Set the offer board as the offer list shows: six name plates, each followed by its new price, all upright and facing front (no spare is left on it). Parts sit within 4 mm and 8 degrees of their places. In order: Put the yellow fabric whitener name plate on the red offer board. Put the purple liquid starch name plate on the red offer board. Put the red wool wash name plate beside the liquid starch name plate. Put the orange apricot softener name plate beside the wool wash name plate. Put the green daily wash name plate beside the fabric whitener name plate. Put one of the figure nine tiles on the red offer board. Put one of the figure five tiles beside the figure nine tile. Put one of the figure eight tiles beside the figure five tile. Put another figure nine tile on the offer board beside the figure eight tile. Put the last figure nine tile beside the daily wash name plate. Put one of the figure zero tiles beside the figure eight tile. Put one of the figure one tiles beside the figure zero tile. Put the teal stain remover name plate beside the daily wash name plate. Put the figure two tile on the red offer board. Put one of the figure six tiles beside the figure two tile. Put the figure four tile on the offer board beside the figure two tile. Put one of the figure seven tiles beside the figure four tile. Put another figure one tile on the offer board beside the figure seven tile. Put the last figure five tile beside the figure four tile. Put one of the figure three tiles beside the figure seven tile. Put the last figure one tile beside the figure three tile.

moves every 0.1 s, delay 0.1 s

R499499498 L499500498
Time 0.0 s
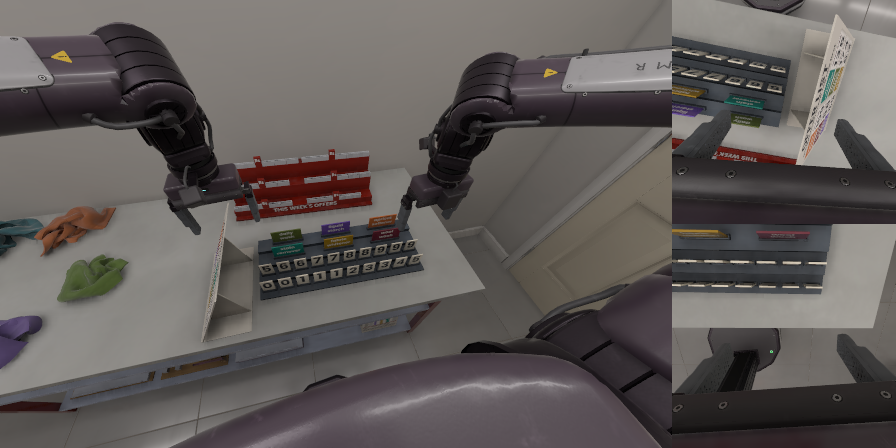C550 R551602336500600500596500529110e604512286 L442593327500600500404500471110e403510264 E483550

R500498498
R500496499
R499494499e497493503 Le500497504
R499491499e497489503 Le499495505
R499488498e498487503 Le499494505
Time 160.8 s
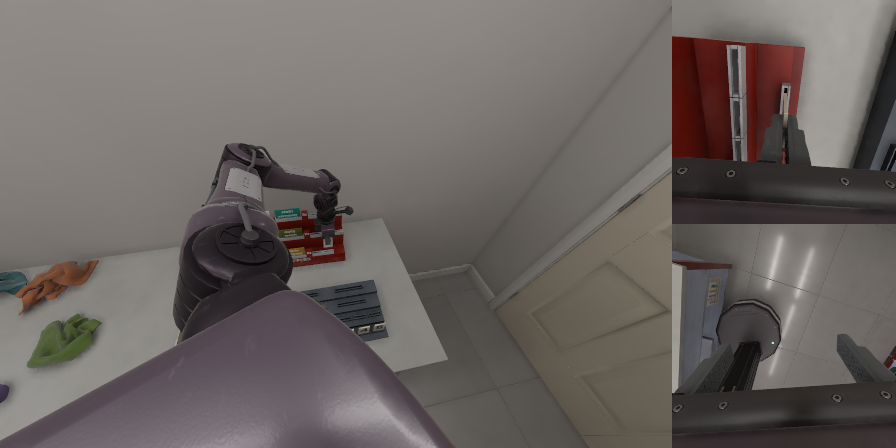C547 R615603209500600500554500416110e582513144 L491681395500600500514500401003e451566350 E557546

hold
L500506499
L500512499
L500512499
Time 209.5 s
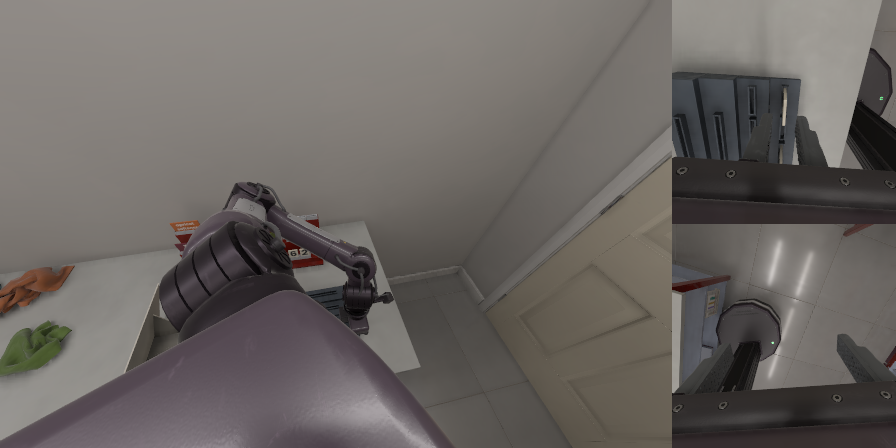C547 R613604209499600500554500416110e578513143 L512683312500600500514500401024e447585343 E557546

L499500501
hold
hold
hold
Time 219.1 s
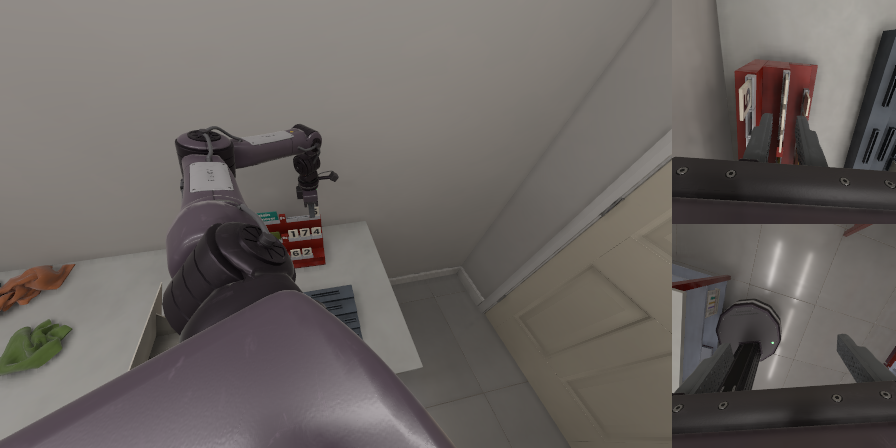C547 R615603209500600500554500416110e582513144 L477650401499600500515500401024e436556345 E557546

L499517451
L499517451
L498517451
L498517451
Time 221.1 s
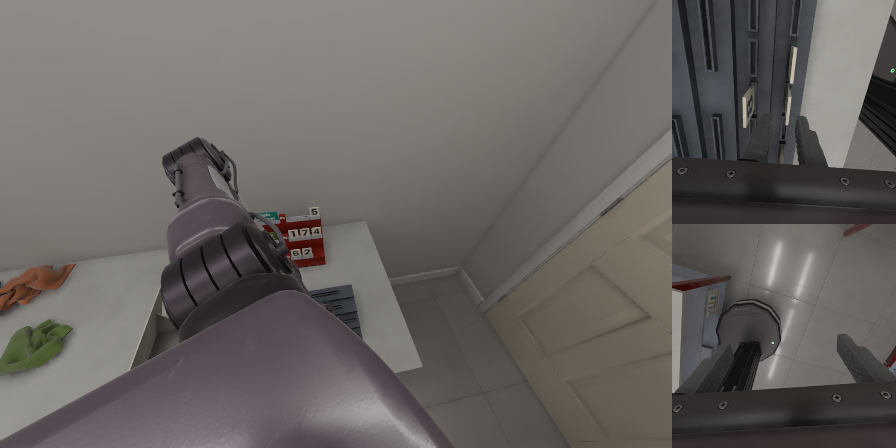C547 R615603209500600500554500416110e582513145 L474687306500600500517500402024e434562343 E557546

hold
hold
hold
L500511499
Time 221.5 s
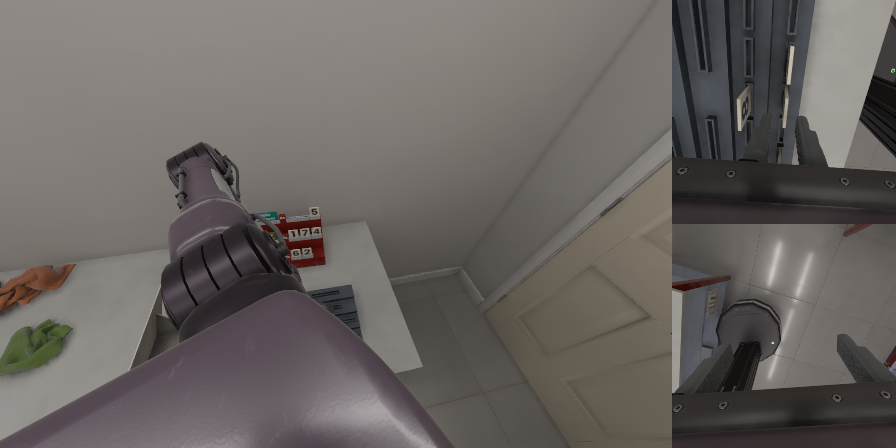C547 R615603209500600500554500416110e582513145 L474689306500600500517500401024e434563343 E557546

L501522498
L500522498
L500516500
L500509500
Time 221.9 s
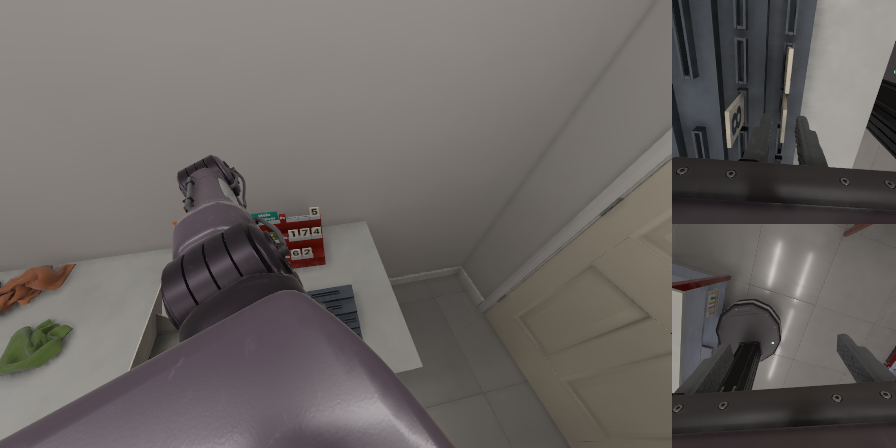C547 R615603209500600500554500416110e582513145 L474697305500600499517500402024e436570343 E557546

hold
hold
hold
L499499500501500500476
hold
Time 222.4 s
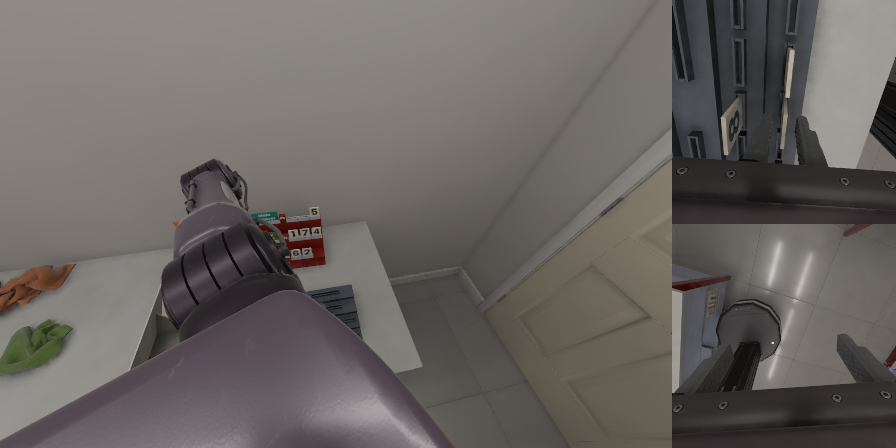C547 R615603209500600500554500416110e582513145 L474699305500600500517500401024e436572343 E557546

hold
hold
hold
hold
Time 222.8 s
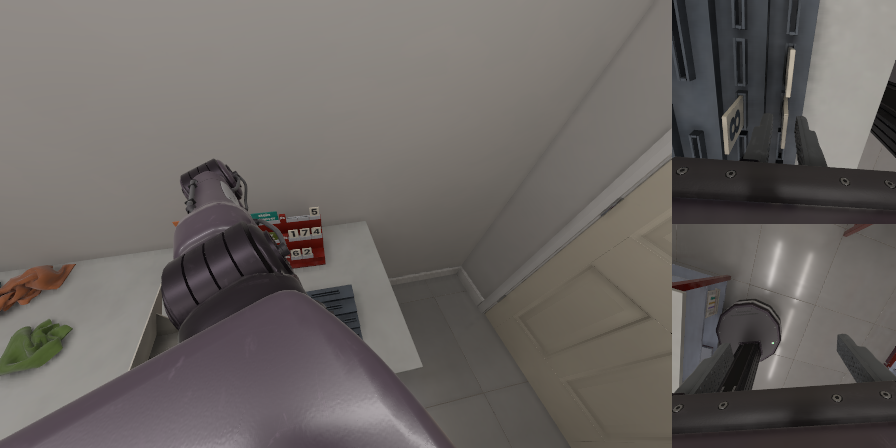C547 R615603209500600500554500416110e582513145 L474698305500600500517500401016e436571343 E557546

hold
hold
L499495499
L499488499
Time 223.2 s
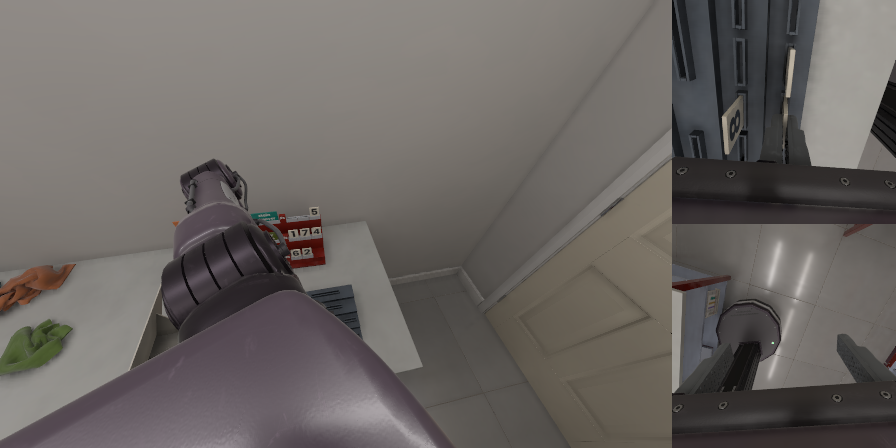C547 R615603209500600500554500416110e582513145 L474698305500600500517500401003e436571343 E557546

L500478501500500501500
L501469504500500504500
L500464510500500505500
L499460519500500505500
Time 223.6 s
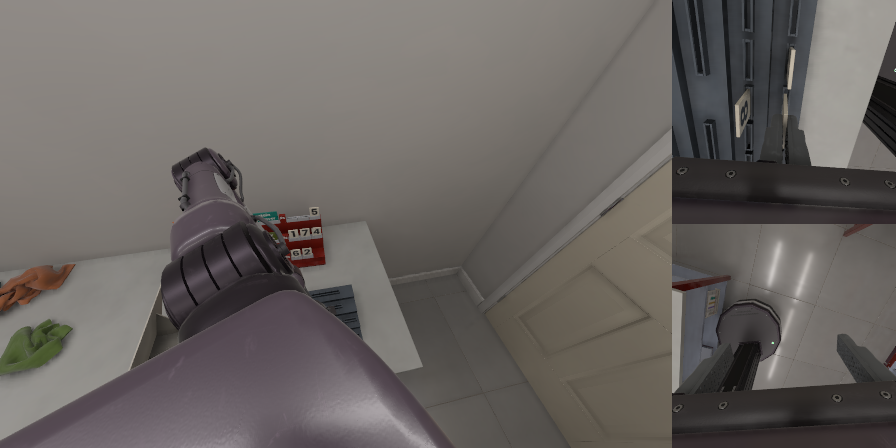C547 R615603209500600500554500416110e582513145 L474689306497600500517501402003e435565343 E557546

L498461528500500504500
L496468535
L495475541e488470490
L495479545500501500500
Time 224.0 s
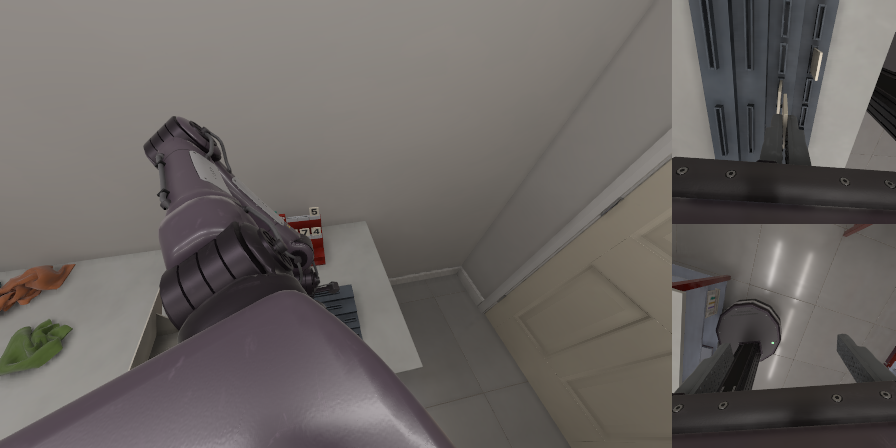C547 R615603209500600500554500416110e582513145 L474673318492600500517502401003e431549342 E557546

L496481547
L495483546
L496482546
L496482545
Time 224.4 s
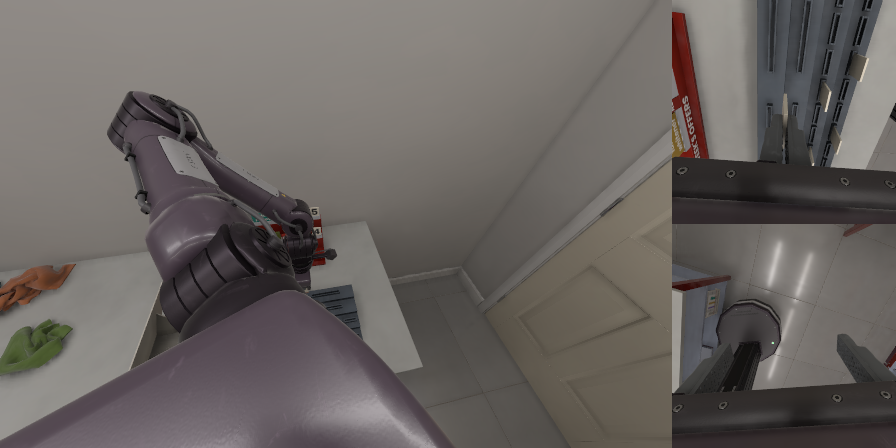C547 R615603209500600500554500416110e582513145 L473664339492600500516502401003e427540337 E557546

L496482546
L495482546500501500500
L495482545
L496481545
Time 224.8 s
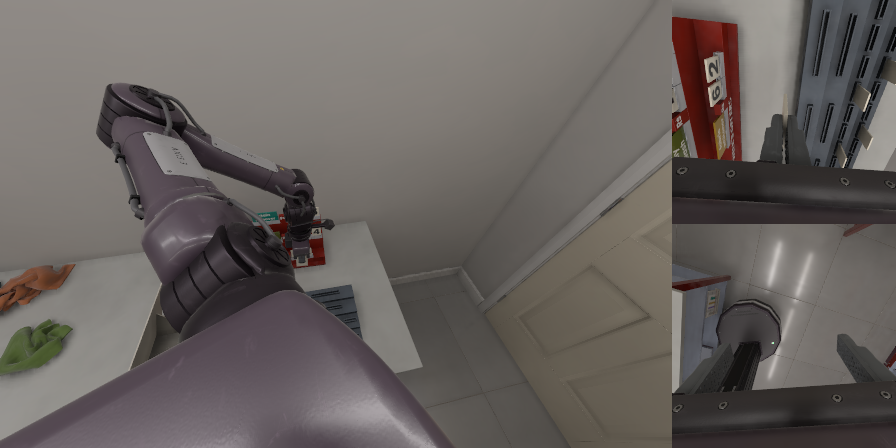C547 R615603209500600500554500416110e582513145 L471656360492600500516501401003e426537336 E557546

L496481546e502513505
L496482546500500501500e505517508
L496482545
L495482545
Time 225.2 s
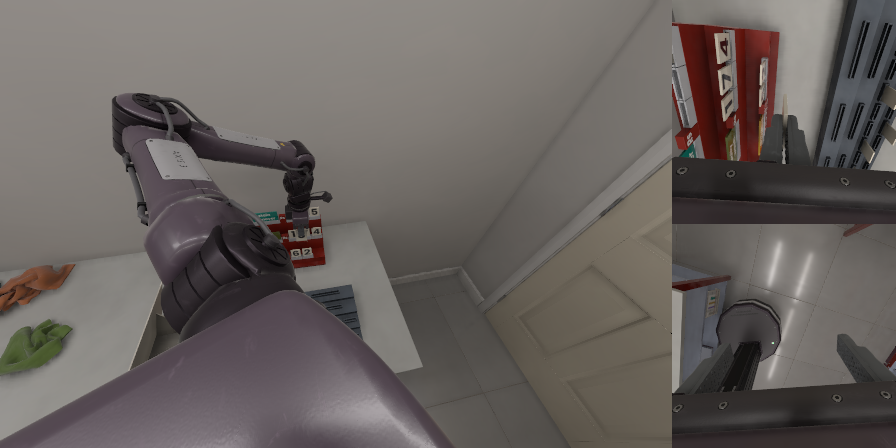C547 R615603209500600500554500416110e582513145 L469648381492600500515501401003e427541338 E557546

L496483543
L496484538501501500500
L496486532
L496491522501500499500
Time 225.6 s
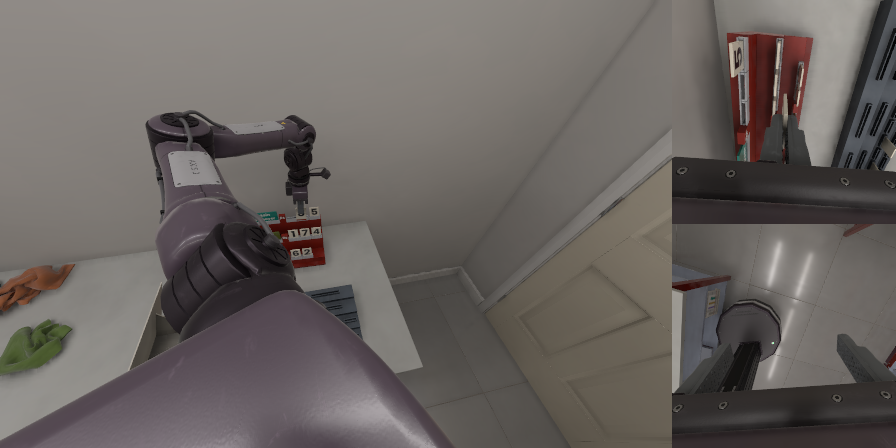C547 R615603209500600500554500416110e582513144 L468641400492600499515501401003e433550343 E557546

L497497511500500498500
L498498506
L499498506501500499500e505505503
L499498507501500498500e505503503
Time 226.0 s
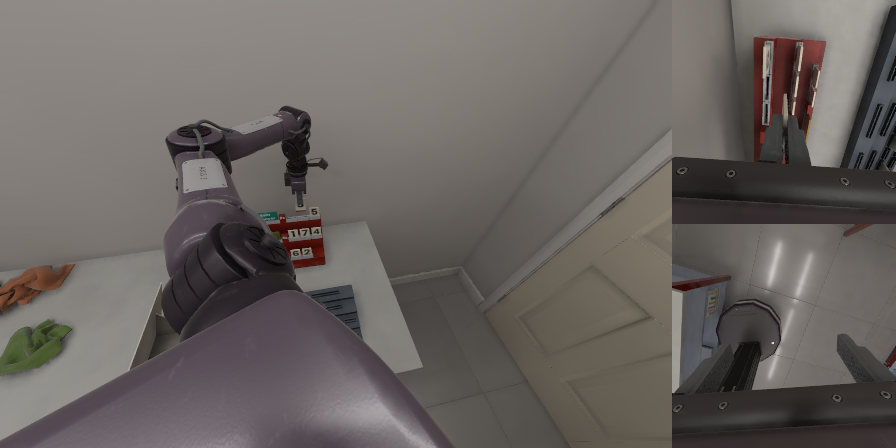C547 R615603209500600500554500416110e582513144 L467639407494600499515500401003e437556345 E557546

L499498506e506504504
Re500499502 L499499506500500498500e507501504
L498499506
L498498508501500498500
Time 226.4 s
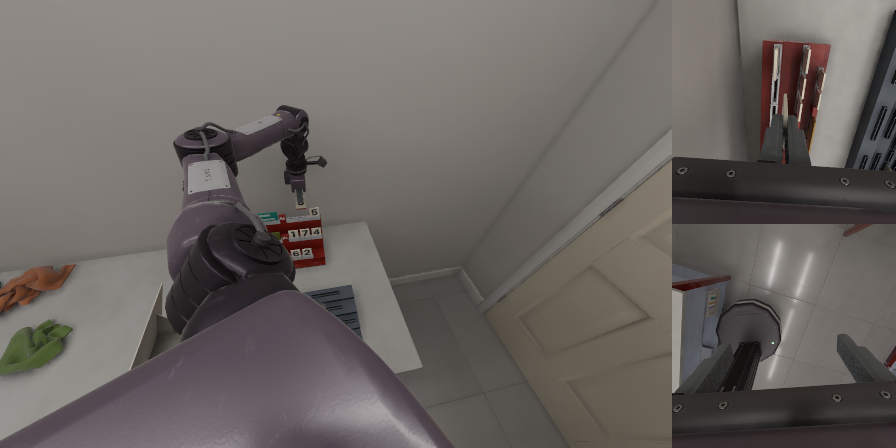C547 R615603209500600500554500416110e582513144 L466639411497600500514500401003e438557346 E557546

L498504506500500498500
L498512504500500498500
L499512503
L500509500
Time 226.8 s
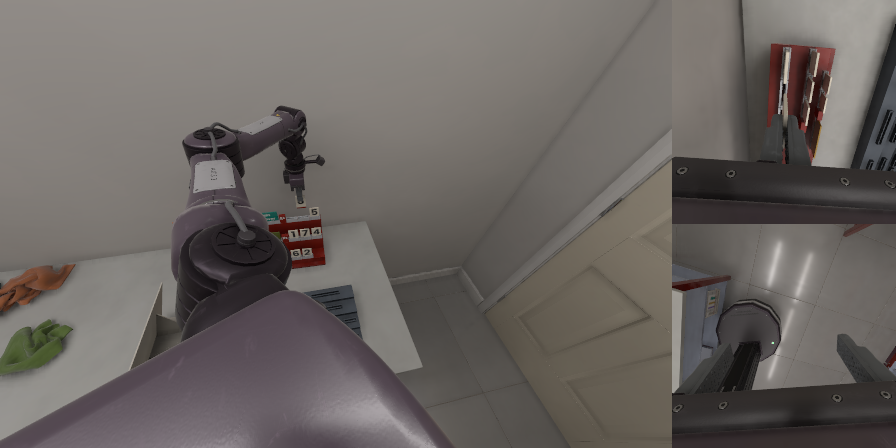C547 R615603209500600500554500416110e582513144 L466642415500600500514500401003e441558347 E557546

L500504498
hold
L499498498
hold
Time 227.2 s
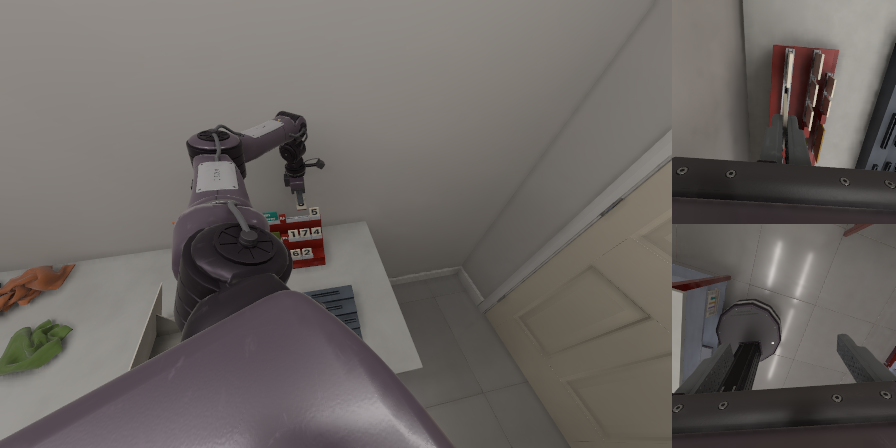C547 R615603209500600500554500416110e582513144 L466645415500600500514500401003e442559347 E557546

hold
hold
hold
L501498497
hold
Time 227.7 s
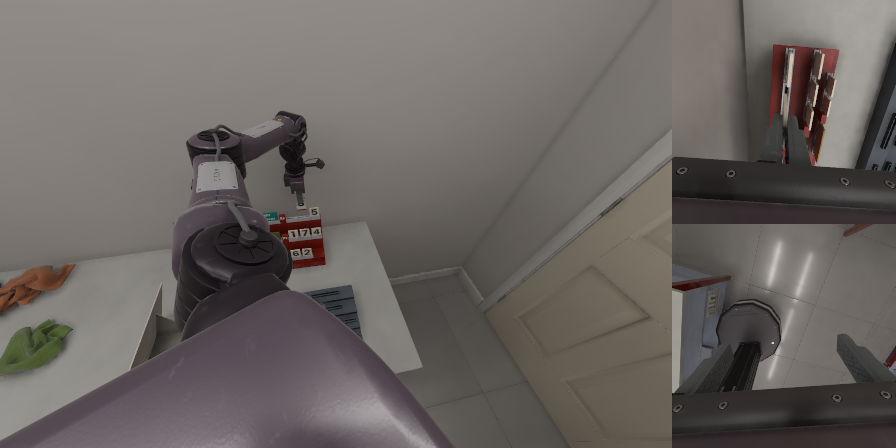C547 R615603209500600500554500416110e582513144 L466645415500600500514500401003e442559347 E557546

hold
hold
L500509497
L500518496
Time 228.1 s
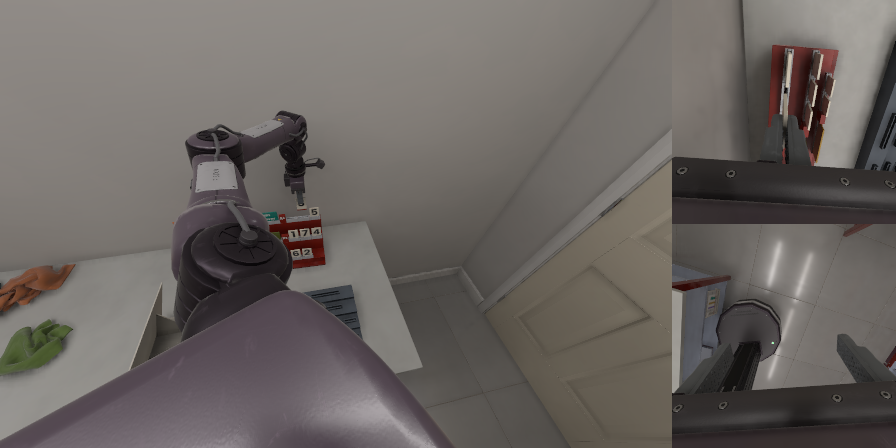C547 R615603209500600500554500416110e582513144 L466645415500600500514500401003e442558347 E557546

L499518497
L499513498
L499511498
L500509498
